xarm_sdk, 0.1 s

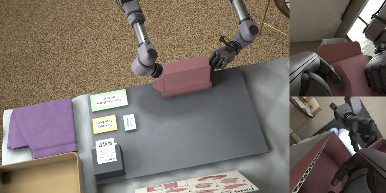R 469 -51 735, 31 28 -91, 5 95 31, 1, tips 20 37 123, 22 64 126, 5 43 74, -11 40 66, -27 38 59. L 485 71 817, 47 -72 -51, -28 43 -86, 9, tips 15 -29 124, 22 -63 126, 5 -43 74, -11 -40 66, -27 -38 59. Base. Camera 1310 -291 2216, -49 4 -87, 24 97 -9
right.set_servo_cartesian([468.8, -50.9, 734.9, 161.1, 16.5, 171.5])
right.set_gripper_position(11)
right.move_thumb(20.0, 37.3, 122.6)
right.move_index(22.0, 63.9, 125.7)
right.move_middle(5.0, 43.3, 73.7)
right.move_ring(-11.3, 40.4, 66.3)
right.move_little(-27.1, 37.8, 59.5)
left.set_servo_cartesian([485.1, 70.8, 817.2, -120.7, 0.0, -147.2])
left.set_gripper_position(84)
left.move_thumb(14.7, -28.7, 124.5)
left.move_index(21.9, -63.0, 125.7)
left.move_middle(5.0, -43.4, 73.9)
left.move_ring(-11.3, -40.0, 65.7)
left.move_little(-27.1, -38.0, 59.0)
base.move(0.0, 0.0, 0.0)

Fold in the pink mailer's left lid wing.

right.set_servo_cartesian([464.6, -49.1, 724.3, 160.9, 16.0, 171.5])
right.set_gripper_position(183)
right.move_thumb(19.0, 17.2, 126.6)
right.move_index(21.6, 63.1, 124.9)
right.move_middle(5.0, 43.3, 73.8)
right.move_ring(-11.5, 40.4, 65.5)
right.move_little(-26.9, 37.9, 59.5)
left.set_servo_cartesian([492.2, 51.6, 816.3, -115.5, 0.2, -141.3])
left.set_gripper_position(105)
left.move_thumb(14.8, -28.6, 124.5)
left.move_index(21.7, -67.8, 126.6)
left.move_middle(5.0, -43.4, 74.0)
left.move_ring(-11.5, -40.2, 65.9)
left.move_little(-27.4, -38.0, 58.5)
base.move(0.1, 0.0, 0.0)
